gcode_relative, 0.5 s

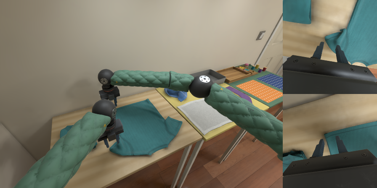R 989 77 895, -1 -3 -100, -26 -97 3, 38. L 747 215 905, -1 -3 -100, -26 -97 3, 39. Base. Camera 384 352 1464, 61 -52 -60, -65 -76 1

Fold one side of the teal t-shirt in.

T1 G91 G1 X5.7 Y8.4 Z-26.1 A-2.0 B0.5 C0.0 S34.4
T2 G91 G1 X6.2 Y7.3 Z-35.2 A-2.1 B0.4 C0.0 S36.4
M100 (base) 0.0 -0.1 0.0
